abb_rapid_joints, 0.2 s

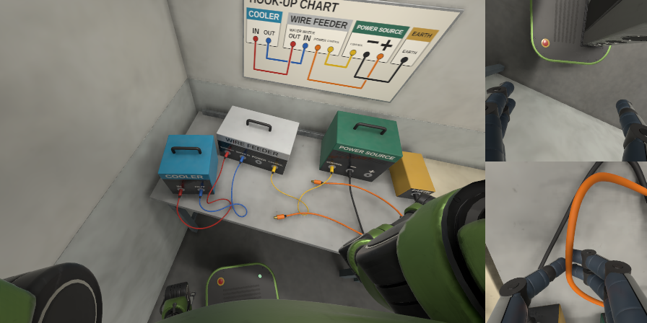R joints 69 16 73 -27 -58 -127, 240 -742 944, 7 -2 -100, 38 93 1, 0, tips 0 -6 142, 12 8 144, -12 10 146. L joints 9 -36 80 -6 -85 -6, 31 223 746, -1 0 -100, -100 0 1, 126, tips 0 75 145, 12 -74 147, -12 -74 147. Torso joints 823. Base. Head -7 57. Camera 100 -10 1815, 54 -6 -84, -12 -99 0
T_ROB_R: MoveAbsJ [69.2,16.0,72.6,-27.5,-58.4,-127.4], vmax, fine, tool0;
T_ROB_R: g_MoveTo 0.0;
T_ROB_R: Set_thumb [0.0,-6.2,142.3];
T_ROB_R: Set_index [11.5,8.0,144.4];
T_ROB_R: Set_middle [-11.5,10.1,146.1];
T_ROB_L: MoveAbsJ [8.5,-35.8,80.4,-5.5,-85.1,-6.1], vmax, fine, tool0;
T_ROB_L: g_MoveTo 126.1;
T_ROB_L: Set_thumb [0.0,75.2,145.4];
T_ROB_L: Set_index [11.5,-74.1,146.5];
T_ROB_L: Set_middle [-11.5,-74.1,146.5];
Set_torso [822.5];
Set_base [0.0,0.0,0.0];
Set_head [-6.8,57.3];

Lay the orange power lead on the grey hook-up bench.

T_ROB_R: MoveAbsJ [71.0,20.4,59.8,-29.8,-49.8,-124.0], vmax, fine, tool0;
T_ROB_R: Set_thumb [0.0,1.6,138.8];
T_ROB_R: Set_index [11.5,3.0,142.3];
T_ROB_R: Set_middle [-11.5,0.5,142.3];
T_ROB_L: MoveAbsJ [8.6,-35.8,80.4,-5.6,-85.1,-6.2], vmax, fine, tool0;
Set_base [0.1,0.0,0.0];
